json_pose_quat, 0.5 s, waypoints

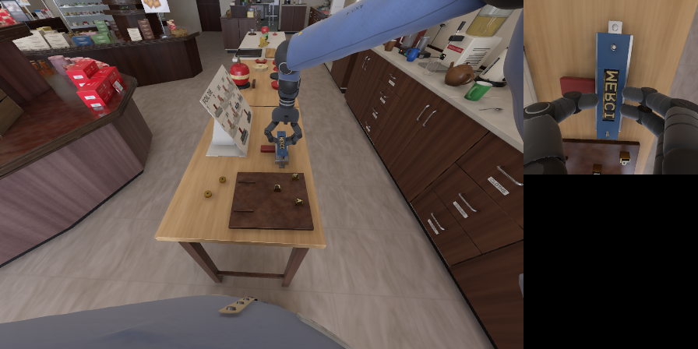R 791 117 871, -2 1 -100, 24 -97 -1, 33, tips 0 -30 159, 15 26 160, -15 26 160. Camera 133 21 1369, 65 19 -74, 28 -96 0
{"arm": {"position": [0.791, 0.117, 0.871], "rotation": [0.006, -0.993, -0.120, 0.007], "gripper": 0.033, "thumb": [0.000, -0.030, 0.159], "index": [0.015, 0.026, 0.160], "middle": [-0.015, 0.026, 0.160]}}

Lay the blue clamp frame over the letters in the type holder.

{"arm": {"position": [0.791, 0.116, 0.867], "rotation": [0.006, -0.993, -0.120, 0.006], "gripper": 0.030, "index": [0.015, 0.025, 0.160], "middle": [-0.015, 0.025, 0.160]}}
